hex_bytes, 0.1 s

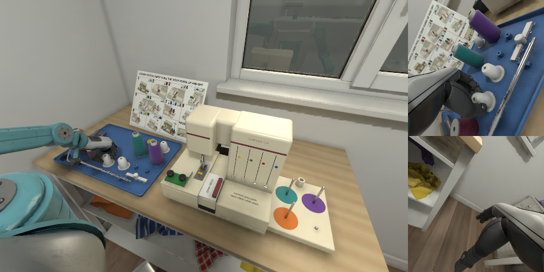R 441 663 -141, 0 100 0, 68 0 74, 96, tips 15 -12 123, 21 106 124, 4 106 125. L -404 501 518, -19 97 16, -64 0 -77, 22, tips 16 -27 124, 24 -64 125, 6 -65 125. Base. Head 43 37. Camera 1341, 0 60 80, 100 0 0

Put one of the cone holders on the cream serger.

800800800800800800000800800800800800800800800800800800800800800800EB88007F27FF800800800800800800800800800800800
